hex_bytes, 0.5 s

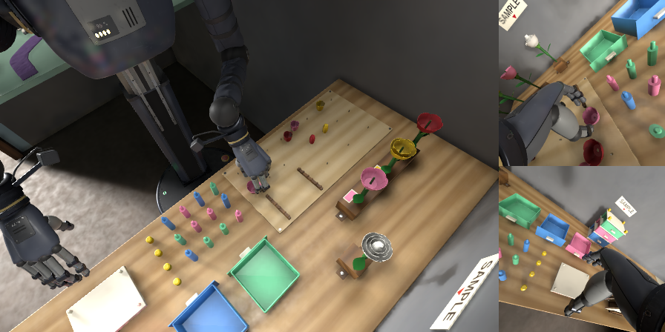R -418 528 138, 0 100 0, 54 0 -84, 96, tips 15 -12 123, 21 106 124, 4 106 125, -13 107 122, -28 104 102. L -57 679 359, 0 100 -1, -62 0 79, 48, tips 15 -15 124, 24 -78 125, 7 -79 125, -10 -40 66, -21 -40 59. Base. Camera 742, -8 85 52, 100 10 0

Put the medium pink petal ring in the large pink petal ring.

8008008008008008000008008008008008008008008008008008008008008008007F77FF9748147F27E67E4800800800800800800800800800800800800800800800800800800
